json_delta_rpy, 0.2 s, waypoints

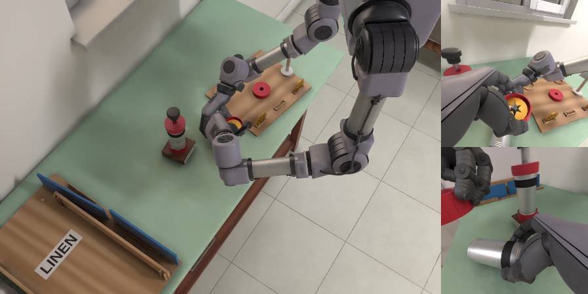R 376 19 40, -23 64 -73, 95 31 -2, 50, tips 15 12 125, 23 76 126, 5 77 125, -11 40 65, -27 38 58. L 333 65 167, -46 -45 -77, -70 71 0, 54, tips 15 -11 125, 23 -79 125, 5 -81 125, -12 -43 56, -28 -40 50. Base. Camera 377 876 1419, 0 -51 -86, -100 1 -1

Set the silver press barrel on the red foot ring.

{"right": {"position": {"x": -3.0, "y": 0.6, "z": 21.5}, "rotation": {"roll": -1.0, "pitch": -5.3, "yaw": 7.1}, "grip": 0.35, "thumb": {"thumb_x": 3.9, "thumb_y": 43.9, "thumb_z": -13.7}, "index": {"index_x": -2.0, "index_y": -20.6, "index_z": -5.8}, "middle": {"middle_x": 0.0, "middle_y": -21.5, "middle_z": -7.2}, "ring": {"ring_x": 0.0, "ring_y": 0.0, "ring_z": -3.0}, "little": {"little_x": 0.1, "little_y": -0.4, "little_z": -2.3}}, "left": {"position": {"x": 4.5, "y": 20.4, "z": -17.3}, "rotation": {"roll": 1.1, "pitch": -1.0, "yaw": 0.0}, "grip": 0.40, "thumb": {"thumb_x": 3.2, "thumb_y": -36.9, "thumb_z": -8.9}, "index": {"index_x": -1.9, "index_y": 19.3, "index_z": -3.8}, "middle": {"middle_x": 0.0, "middle_y": 19.3, "middle_z": -5.1}, "ring": {"ring_x": 0.1, "ring_y": -0.1, "ring_z": 0.0}, "little": {"little_x": 0.3, "little_y": 0.4, "little_z": 0.4}}, "base": {"forward": 0.1, "left": -0.1, "turn_left": 0.0}}
